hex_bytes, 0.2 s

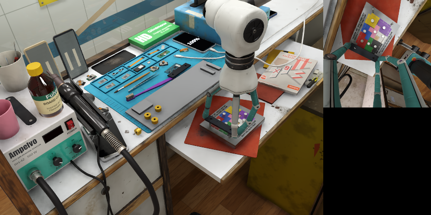R 141 574 555, 3 100 -3, 70 -4 -71, 61, tips 0 -96 198, 6 5 200, -6 5 200. Base. Camera 1339, -5 65 76, 100 8 0

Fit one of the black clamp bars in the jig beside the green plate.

7F47EC83A81B850803BB5800800800800800800800800800800800800
